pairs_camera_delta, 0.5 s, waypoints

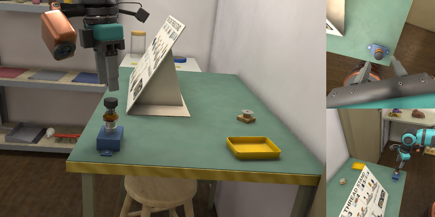R -118 -58 624, 3 93 36, 49 29 -82, 56. Camera 335, 7 -93 -36

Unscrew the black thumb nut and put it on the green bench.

position x=+4 y=+0 z=+8 rotation rx=-0.1 ry=+16.5 rz=+12.7
